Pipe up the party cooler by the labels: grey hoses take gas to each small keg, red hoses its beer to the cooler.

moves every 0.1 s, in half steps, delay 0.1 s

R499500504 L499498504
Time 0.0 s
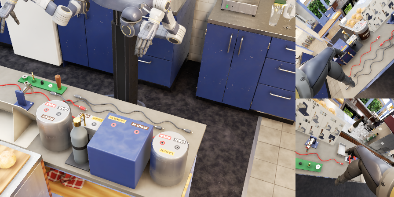C541 R304775714500600500441500419096t515488623i521606624m504606625r487607622l472604602e382757720 L500753638500600500559500581096t515512623i521394624m504394625r487393622l472396602e545764692

Lm500502500
Li498500500m500519499r500511501l500502501
Li496500500m500544485r500542494l502524507
Li495500500m501554462r502563467l506554496
Lm502539457r503549448l507560468
Li498500500m502516471r502521458l504536455
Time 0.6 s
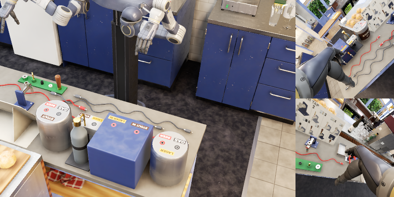C541 R304775715500600500441500419096t515488623i521606624m504606625r487607622l472604602e382757720 L500753638500600500559500581075t515512623i517395624m505448598r489452601l476440605e545764692

Ll501510466
Lm500501494l500500487
Lm500500495r500500498
Rm500498500 Lr500500498l501500498
Ri498500500m500481499r500489501l500498501 Lr500500498
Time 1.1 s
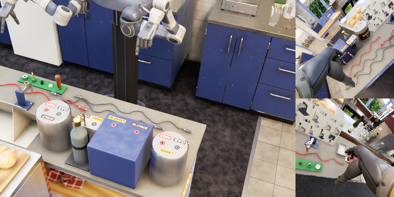C541 R304775715500600500441500419096t515488623i521606624m504606625r487607622l472604602e382757720 L500753638500600500559500581072t515512623i515394624m506457575r490461569l478462563e545764692

Ri496500500m500456485r500458494l502476507 Lr500500498
Ri495500500m502446462r502437467l506446496 Ll500499499
Rm502461457r503451448l507440468 Lr500499499
Ri498500500m502484471l505464455 Lr500499499l500499499
Rl501490466
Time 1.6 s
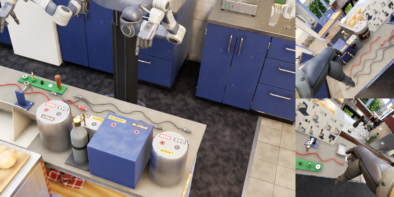C541 R304775715500600500441500419072t515488623i516604624m506545584r490540579l478540585e382757720 L500753638500600500559500581072t515512623i515394624m506456574r490460567l479461560e545764692

Rm500499494l500501485
Rm500500495r500500498l500501496
Rr500501496l500501497 B500502501
Rr500501496 B501509504
R502498501r500500498 B502518508
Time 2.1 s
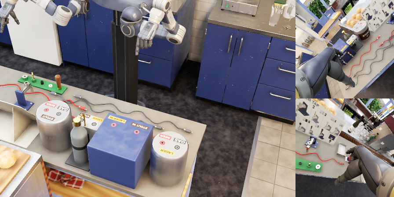C541 R305775714500600500441500419072t515488623i515606624m506544574r490540568l478539560e384757718 L500753638501600500559500581072t515512623i515394624m506456574r490460566l479461560e546764691

Rr500500499 B503527512
B504535515
B505542518
B505547521
B505552524
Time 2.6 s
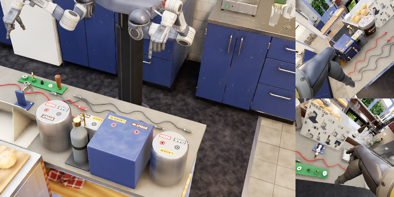C541 R320775696500600500445500416072t515488623i515606624m506544574r490540566l478539559e397757705 L519753630501600500555500584072t515512623i515394624m506456574r490460566l479461560e561764685

B506556525
B506558526
B506559526
B506559526
L499498504 B506557526
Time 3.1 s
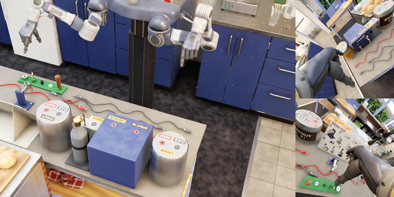C541 R356775660500600500455500411072t515488623i515606624m506544574r490540566l478539559e435757675 L561753615500600500546500589072t515512623i515394624m506456574r490460566l479461560e600764675

B505554525
B505550523
B505545520
B504539517
B503532514
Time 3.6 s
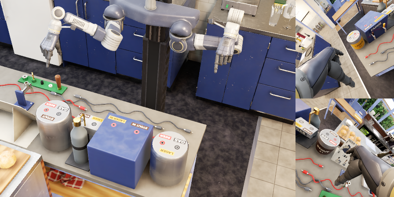C541 R388775634500600501463500407072t515488623i515606624m506544574r490540566l478539559e464757657 L597753607500600500538500593072t515512623i515394624m506456574r490460566l479461560e629764670

B503523510
B502514506
B501506503
hold
hold
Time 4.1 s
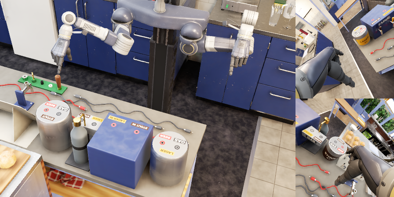C541 R399775626500600501465500406072t515488623i515606624m506544574r490540566l478539559e472757652 L608753605500600500535500594072t515512623i515394624m506456574r490460566l479461560e636764669

hold
hold
hold
hold
hold
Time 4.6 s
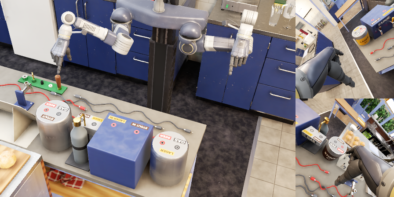C541 R399775626500600500465500406072t515488623i515606624m506544574r490540566l478539559e472757652 L608753605500600500535500594072t515512623i515394624m506456574r490460566l479461560e636764669

hold
R497512503501500504500t500507502i500493502 L485514498499500496500t500493502i500507502
R497526503502500508500t500512502i500489502 L473536491497500490500t500488502i500511502
R494540502503498512500t500511501i500488501 L458556482494498487500t500489501i500512501
R490550503506498515500t500510500i500489500 L444570478493498483500t500490500i500511500
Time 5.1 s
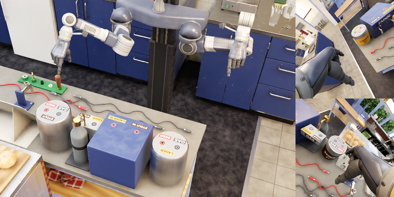C541 R398779626496600501466500406058t515497625i515596626m506544574r490540566l478539559e474762651 L604759603505600499535499594058t515503625i515404626m506456574r490460566l479461560e637768668

R488562503507498519500t500508499i500490499 L438578477492498479500t500491499i500510499e498528486
R486570504506498521500t500510500i500490500 L436580478492498479500t500490500i500511500e496520485
R487572506506498523500t500509500i500495500e531564500 L436582478492498479500t500491500i500505500e494522477
R489572505508498523500t500504500i500496500e530566504 L436582476490498480500t500496500i500504500e489514468
R488572503508498521500t500503500e529570509 L435582474491498482500t500497500e484510463
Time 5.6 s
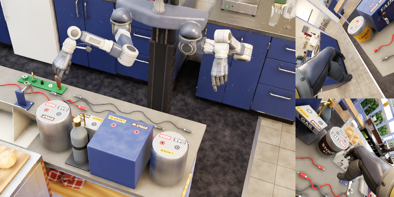C541 R394797627476597507468499405037t515511625i515582625m506544574r490540566l478539559e482779651 L588781595525597493532499595036t515489625i515418625m506456574r490460566l479461560e635774662

R488574503506498521500t500503500i500495500e528574513 L436582476493500481500t500498500i500505500r500500499
R487574506506498523500t501516498i501483498m500500498r500501498l501500498e525574518 L436582476492500479500t501485498i501516498m500500497r500500497l500500498
R489574505508498523500t500503500i500496500m501500500r500501500l501500500e523576523 L436582476492498479500t500497500i500503500m500500499r500500499l500500499
R490574503508498521500t499496500i499506500m500500501r500500501e526576528 L438584475492498479500t499503500i499494500m500500501r500500501l500500501
R490574503506498521500m500500501l500500501e523574533 L438584475490498480500i499490501
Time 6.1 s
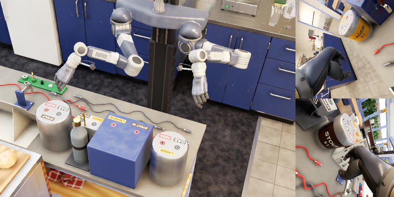C541 R391818627456589514470500405024t516519624i516572625m507544574r490541565l479539559e489800657 L571805587543589487531498595024t516481624i516427625m506456573r490460565l478461559e627775646

R493574504506498521500t500496500e523574539 L440586477490498480500t500504500
R495574503508498521500e522572544 L445588479492498479500l501500500
R497574503508498521500e519568549 L452592482492500479500
R501572502505498519500e518564551 L461596486493500481500
R502564501505498517500e514552546 L476598494493498483500
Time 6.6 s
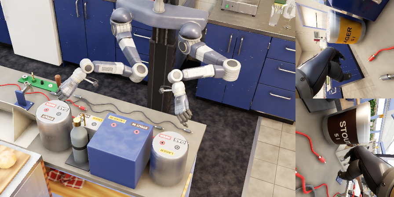C541 R388838627439577518471500404033t515514624i515580625m506544574r490540566l479539559e495819669 L557830580560578482529499596033t515486624i515420626m506456574r490460566l479461560e609782628

R502554501504498514500 L490592501493498483500
R501540502503500510500 L497572503494500487500
R501526502502500508500 L499548502496500493500
R501514502 L501524502
hold
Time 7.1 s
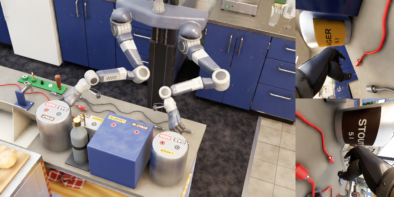C541 R389850627431570520472500404033t515514624i515580625m506544574r490540566l479539559e496826677 L555850579569569480528500596033t515487624i515420626m506456574r490460566l479461560e602791624

hold
hold
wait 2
R499498504 L499496504
hold
hold
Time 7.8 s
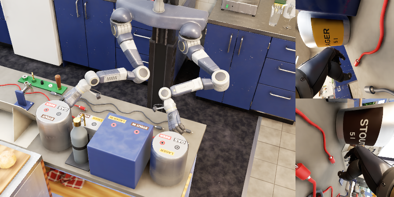C541 R389850628431570520472500404033t515514624i515580625m506544574r490540566l479539559e496826677 L555850579569570480528500596033t515487624i515420626m506456574r490460566l479461560e602791625

L499498502
hold
R501502502t500506500i500496500 L499502502t500495500i500504500
R502516499i500495500 L500516500i500505500
R505534497t500506500i500495500 L501532498t500495500i500505500
R507540494t500504500i500496500 L503540497499502498500t500496500i500505500
R507538494t500504500i500496500 L503540497t500496500i500506500e494512500
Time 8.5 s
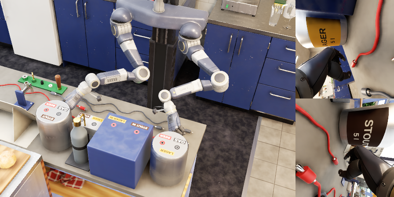C541 R390856626431570520472500404024t515520624i515574625m506543574r490540566l479539559e497828679 L555856579569569479529500596025t515481624i515426626m506456574r490460566l479461560e601795625

R503532497t500504500i500496500 L501532498500500500500t500496500i500506500
R501526502t500504500i500496500 L499524502t500496500i500506500
R501516502t500504500i500496500 L499514504t500496500i500506500
R499506502t500504500i500496500e501496498 L501506502t500496500i500506500
R499502502t500504500i500496500 Lt499496500i500506500
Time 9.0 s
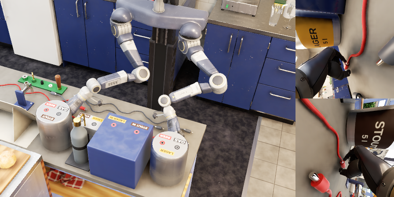C541 R390862626431570520472500404016t515526624i515569625m506543574r490540566l479539559e496830681 L556862578569569479529500596015t515476624i515434626m506456574r490460566l479461560e600797625

Rt500504500i500496500 Lt499495500i500506500
Rt500505500i500496500 Lt500495500i501506500
Ri500496500 Lt500495500i501507500
Rt499505500i500496500 Lt501494499i501507498
Rt499505500i500495500 Lt502482494i503519492m500500497r500500497l500500498
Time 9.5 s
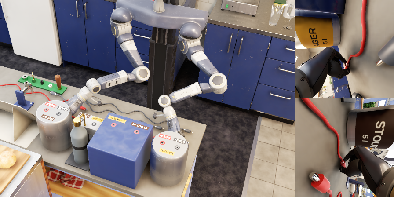C541 R390862626431570520472500404007t516532625i515564625m506543574r490540566l479539559e497829681 L556862578569569479529500596007t515471625i516440627m506456574r490460566l479461560e600797625

Rt500507498i501493498r500500499 Lt504470488i506529485
Rt502518493i503481493m500500497r500500497l500500498 Lt504467485i507531483m500500497r500500497l501500497
Rt504530486i506471486 Lt504466485i507532483m500500497r500500497
Rt504532485i506470485m500500497r500500497l501500497 Lm500500497r500500497l501500497
Rt504532485i506469485m500500497r500500497 Lm500500497r500500497
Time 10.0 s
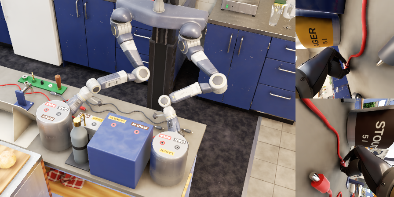C541 R390862626431570520472500404003t515534624i515561625m506544571r490540563l479539557e497829681 L556862578569569479529500596005t515469624i516442625m506456569r490460562l479461556e600797625

Rt503525490i504475490m500500497r500500497l501501498 Lm500500497r500500497l500500498
R501496504t502517494i503483494m500500497r500500497l500500498 L499496502m500500497r500499497l500500498
R506486515t503516495m500500497r500500497l500500498 L499484502
R510474530t505519493i498479491m500500497l500500498 L499468502m500500497r500499498l500499498
R513454542499500498500t506520493i501480492m500500497r500501497l500501498 L501450504501500504500
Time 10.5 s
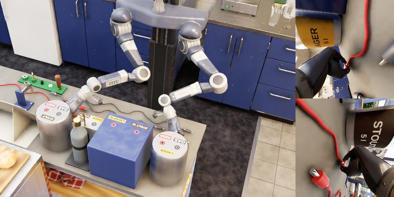C541 R391860628431570520472500404004t514534624i517562625m507544567r491540559l479540554e497830681 L556860578569569480529500596005t515469624i516442625m507456566r490460558l479460553e601796625

R517442547497502495500t504517494i502484494m500500497l500501498 L503438505500498508500
R517432541488506487500e516476483 L504434509498494515500m500499498r499499499l500499499e527472509
R515426531484510479500t502521493i504481493m500501498r499501499l500501499e511456456 L506434513500492523500e536474517
R511426526481514476500t501519493i503482493l500501499e502446444 L507438513501492527500e540482525
R508428523481514474500t501515495i502485495r499501499e494440439 L509440512499492527500r500498499e538488527
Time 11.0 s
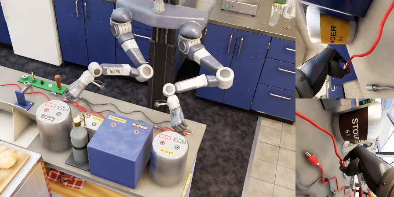C541 R396841638443581515466493406004t517534624i517562625m507545563r490541557l478541551e502823677 L557842581557580483523504597006t515469624i516442625m507455563r490458556l478459551e610789629

R508428523480512472500r500502499e488434439 L508440514498492525500e538490525
R508430523478512473500e485430442 L508442514498492525500e532492527
R508432521479514475500t502517494i503483494e482426447 L508442514501490527500e530496529
R508432516481514474500 L508442514501490527500e526498526
R508432508480512472500 L507442511499492527500e524502527
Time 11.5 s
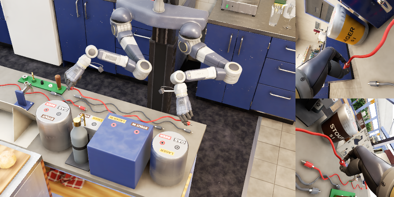C541 R399824643464593505453486413005t516534624i516562625m507545562r490543556l478542551e499808664 L558828584538591486514509599006t515469624i516442625m507455562r490457556l478459551e618787636

R508434500478512473500 L504444509499492527500e523502525
R508436492479512475500 L503446505499492527500e513502519
R508438483481512474500 L502446499499492527500e510502516
R508440475481514474500 L500446494501492527500e509502510
R510442466479514475500 L499448490501490527500e503502503
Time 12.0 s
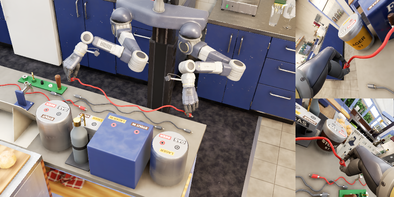C541 R403805638491599487438484423005t516534624i516562625m507545562r490543556l478542551e492783654 L558812584512598487503513599006t515469624i516442625m507455562r490457556l478459551e624787643

R513446457478512473500 L496450486499490527500e500504500
R519450447478512473500 L495450481499492527500e497504497
R531460438479512475500 L493452475499492527500e494504493
R544468430479512477500 L490456472499492527500
R553482428482510478500 L487462468499492527500
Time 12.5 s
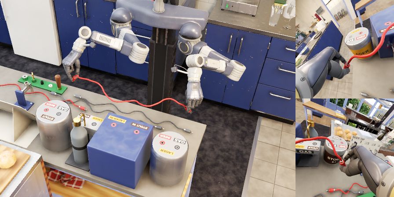C541 R412792621512594468426487434005t517534624i516562625m507545562r490543556l478542551e496771656 L556799577487598487491512599006t515469624i516442625m507455562r490457556l478459551e623788642

R561494426485508481500 L484466463499492527500
R563502427488508485500e548510525 L480474458498490525500
R566508429488508487500t501515495i501485495e546508527 L477482452498490525500
R566510429488506487500 L476488448499492527500
R566510429488506487500 L471496446499492527500
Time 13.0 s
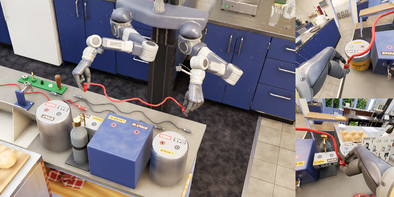C541 R431793600523587456420492441005t517534624i515562625m507545562r490543556l478542551e508774662 L550793564464592484480509598006t515469624i516442625m507455562r490457556l478459551e617791637

R566510429488506487500 L468504440499492527500e472522479
R566510429488506487500 L465510437496492526500e470522479
R566510431488506487500 L464516435498490525500e465524478
R566508431488506487500 L462516436498490525500e461522477
R563510434491506488500 L466516443498492523500e464520481
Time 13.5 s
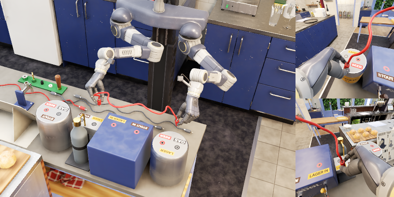C541 R448795581531579447416496446005t517534624i515562625m507545562r490543556l478542551e514778667 L541795547445581481471503596006t515469624i516442625m507455562r490457556l478459551e610796631

R557510441491506488500 L471514452497494519500e469516483
R544506455492506492500t501516494i503483494 L478510464498496515500
R529502470494504493500t501515495i503485495 L486504477499496511500
R513500486 L491500490
hold
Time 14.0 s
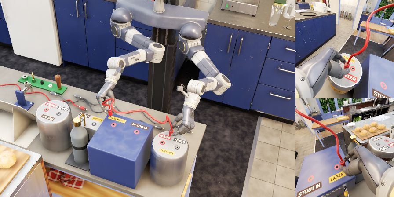C541 R461797567535572440413500450005t517534624i516562625m507545562r490543556l478542551e516780669 L535798536435572477467500594006t515469624i516442625m507455562r490457556l478459551e603800627

hold
hold
R499498504
hold
hold
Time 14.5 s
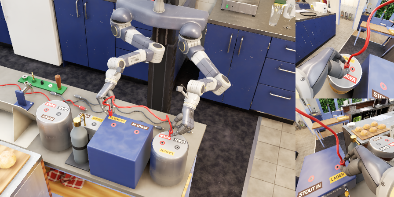C541 R461797567535572440413500450005t517534624i516562625m507545562r490543556l478542551e516781668 L535798535435572477466500594006t515469624i516442625m507455562r490457556l478459551e602800627

hold
hold
R499498504
hold
hold
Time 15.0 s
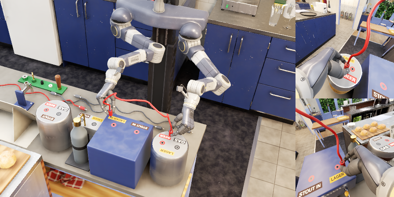C541 R461797567535572440413500450005t517534624i516562625m507545562r490543556l478542551e516781669 L535798535435572477466500594006t515469624i516442625m507455562r490457556l478459551e602800627

hold
R504500493499500502500 L487500497
R511502480497500503500 L473502493498500501500
R513504472495500503500 L464502489498500499500
R513506470495500505500 L461504487498500499500
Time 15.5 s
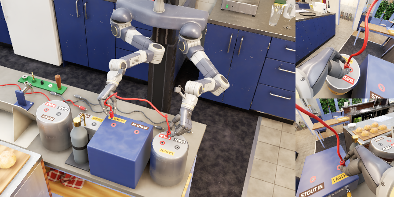C541 R463798564533572439413498450005t517534624i516562625m507545562r490543556l478542551e516782668 L531799534434572476466500594006t515469624i516442625m507455562r490457556l478459551e600800626

R511510478 L471508491
R508512490499502502500 L482510496498498499500
R503506497e497498497 L492506502
R502500501498500501500e500498500 L497500505498500501500
hold
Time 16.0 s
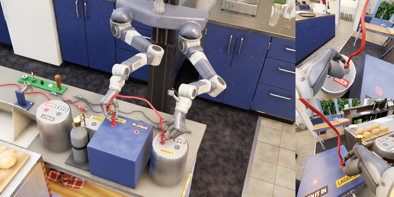C541 R465800559531572438413495451005t517534624i516562625m507545562r490543556l478542551e515784668 L526801532435572475466502594006t515469624i516442625m507455562r490457556l478459551e596800624

hold
hold
hold
hold
hold
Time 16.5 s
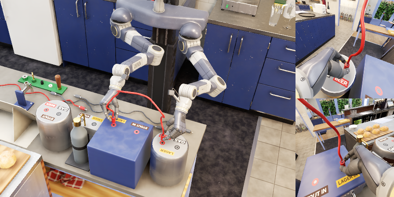C541 R465800559531572437413494451005t517534624i516562625m507545562r490543556l478542551e515784668 L526801532435572475466502594006t515469624i516442625m507455562r490457556l478459551e596800624

hold
hold
hold
hold
hold
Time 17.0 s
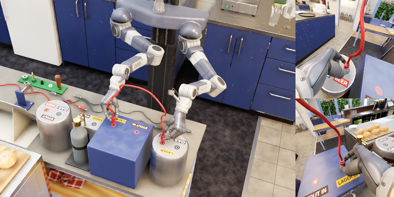C541 R465800559531572437413494451005t517534624i516562625m507545562r490543556l478542551e515784668 L526801532435572475466502594006t515469624i516442625m507455562r490457556l478459551e596800624

hold
hold
hold
hold
hold
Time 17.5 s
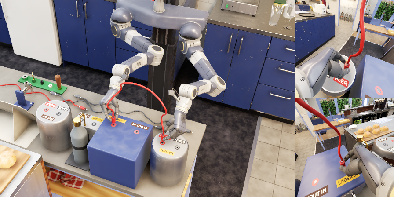C541 R465800559531572437413494451005t517534624i516562625m507545562r490543556l478542551e515784668 L526801532435572475466502594006t515469624i516442625m507455562r490457556l478459551e596800624

hold
hold
Ri502484494
hold
hold
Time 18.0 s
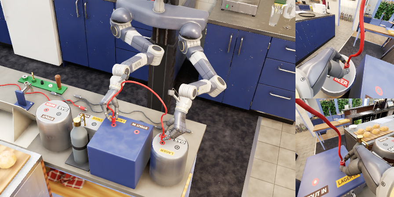C541 R465800559531572437413494451005t517534624i516562625m507545562r490543556l478542551e515784668 L526801532435572475466502594006t515469624i516442625m507455562r490457556l478459551e596800624

hold
hold
hold
hold
hold
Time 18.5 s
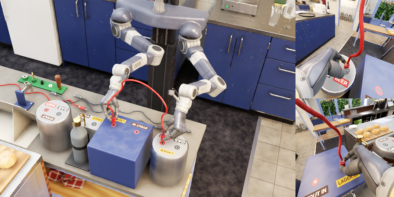C541 R465800559531572437413494451005t517534624i516562625m507545562r490543556l478542551e515784668 L526801532435572475466502594006t515469624i516442625m507455562r490457556l478459551e596800624

hold
hold
hold
hold
hold
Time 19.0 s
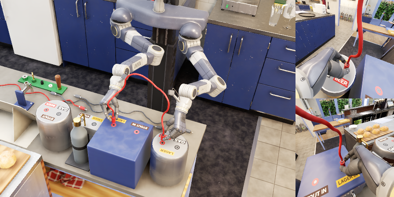C541 R465800559531572437413494451005t517534624i516562625m507545562r490543556l478542551e515784668 L526801532435572475466502594006t515469624i516442625m507455562r490457556l478459551e596800624

Rt500514495
hold
hold
R497500505 L499502502
R497502505 L499506502
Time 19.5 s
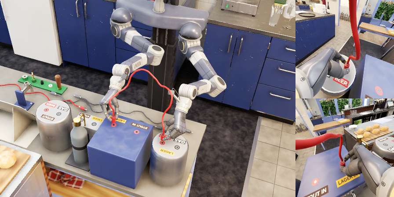C541 R465800559531572437413494451005t516533624i516561625m507545562r490543556l478542551e515784668 L526801531435572475466502594006t515469624i516442625m507455562r490457556l478459551e596800624

R499506504 L499506502
R499508504 L499506504
R499508504 L499506504
R499508502
L499500502
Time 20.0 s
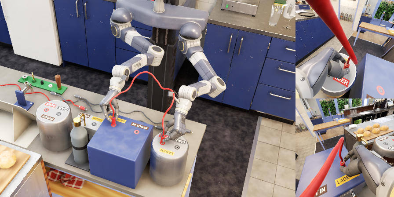C541 R465803559531572437413494451005t515533624i516561625m507545562r490543556l478542551e515786668 L526803532435572475466502594006t515469624i516442625m507455562r490457556l478459551e596802625

hold
hold
hold
Rt502516495
hold
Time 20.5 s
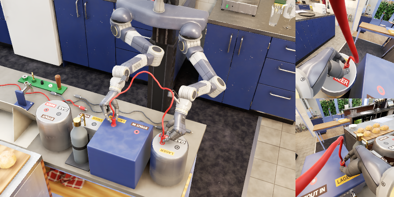C541 R465803559531572437413494451005t516533624i516561625m507545562r490543556l478542551e515786668 L526804532435572475466502594006t515469624i516442625m507455562r490457556l478459551e596802625

hold
hold
hold
hold
hold
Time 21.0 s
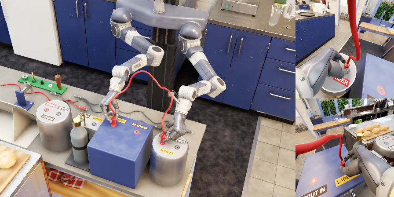C541 R465803559531572437413494451005t516533624i516561625m507545562r490543556l478542551e515786668 L526804531435572475466502594006t515469624i516442625m507455562r490457556l478459551e596802625

hold
R499500502
R499504502 L499502502
R498510501 L497508503
R498516501t501517494i502484494 L497518503t505466485i507531484
R498522501t501521493i503481493 L496524501e501506504
